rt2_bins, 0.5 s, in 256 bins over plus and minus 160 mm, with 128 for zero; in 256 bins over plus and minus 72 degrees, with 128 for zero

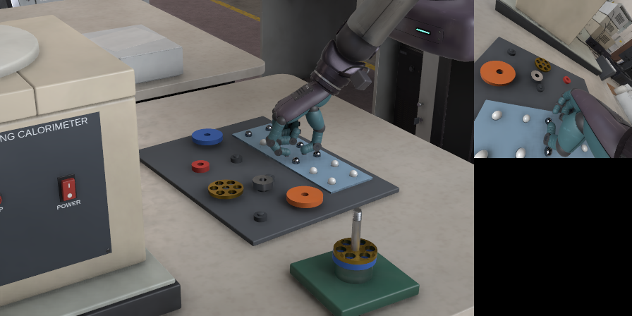R 369 18 25, 0 0 -100, 96 -29 0, 9, tips 17 30 107, 18 64 108, 6 43 74, -10 40 66, -21 39 59. Base. Camera 1063 1105 631, -42 -80 -43, -88 47 -1

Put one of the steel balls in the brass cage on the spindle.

0 128 128 118 128 128 128 252 128 132 129 128 124 129 128 128 128 128 128 128 128 128 128 128 128 128
